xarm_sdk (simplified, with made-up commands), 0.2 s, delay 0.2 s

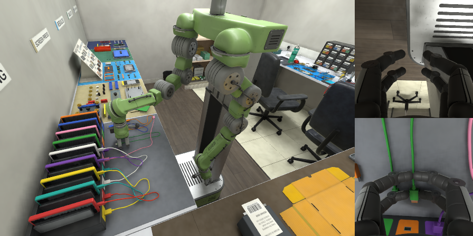R 501 25 822, 4 -9 -100, 2 100 -8, 0, tips 19 -8 132, 18 6 132, -18 15 131, -18 -16 131. L 18 198 462, -27 0 -96, 0 -100 0, 30, tips 18 23 147, 18 -23 147, -18 -23 147, -18 23 147. Base. Camera 457 675 1495, -29 -72 -63, -94 35 4
right.set_servo_cartesian([501.0, 24.7, 822.0, -175.2, 2.3, 178.9])
right.set_gripper_position(0)
right.move_thumb(18.6, -7.6, 132.4)
right.move_index(18.4, 6.4, 132.0)
right.move_middle(-18.4, 15.3, 130.6)
right.move_ring(-18.4, -16.0, 130.9)
left.set_servo_cartesian([17.7, 197.9, 462.3, 180.0, 15.4, 0.1])
left.set_gripper_position(203)
left.move_thumb(18.4, 23.2, 146.7)
left.move_index(18.4, -22.8, 146.8)
left.move_middle(-18.4, -22.8, 146.8)
left.move_ring(-18.4, 23.0, 146.6)
base.move(0.0, 0.0, 0.0)

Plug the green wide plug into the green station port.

right.set_servo_cartesian([500.8, 23.7, 820.2, -175.1, 2.3, 178.9])
right.move_thumb(18.6, 10.4, 116.1)
right.move_index(18.4, -20.3, 108.2)
right.move_middle(-18.4, -12.2, 110.9)
right.move_ring(-18.4, 11.8, 111.2)
left.set_servo_cartesian([18.0, 197.9, 462.3, 180.0, 15.5, 0.1])
left.set_gripper_position(204)
left.move_thumb(18.4, 23.3, 146.0)
left.move_index(18.4, -23.1, 146.9)
left.move_middle(-18.4, -23.1, 146.9)
left.move_ring(-18.4, 22.9, 147.1)
base.move(0.1, 0.0, 0.0)
